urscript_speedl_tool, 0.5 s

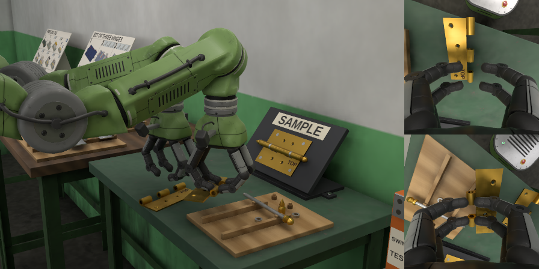R 33 353 839, 0 100 0, -92 0 40, 7, tips 18 -12 130, 18 11 130, -18 12 130, -18 -12 130. L -68 378 972, 0 100 0, -74 0 68, 27, tips 18 22 131, 18 -21 131, -18 -21 131, -18 21 131. Base. Camera 415, 0 28 96, 100 0 0

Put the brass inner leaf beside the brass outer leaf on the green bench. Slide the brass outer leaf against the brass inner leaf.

speedl(in_tool([-0.007, 0.018, 0.002, 0.00, 0.00, 0.04]), a=5) # right
rq_move(255) # right
set_thumb([0.000, 0.000, 0.000]) # right
set_index([0.000, 0.000, 0.000]) # right
set_middle([0.000, 0.000, 0.000]) # right
set_ring([0.000, 0.000, 0.000]) # right
speedl(in_tool([0.006, 0.054, -0.029, 0.00, 0.00, 0.65]), a=5) # left
rq_move(84) # left
set_thumb([0.000, 0.052, 0.031]) # left
set_index([0.000, -0.052, 0.031]) # left
set_middle([0.000, -0.052, 0.031]) # left
set_ring([0.000, 0.052, 0.031]) # left
set_base([0.000, 0.000, 0.000])
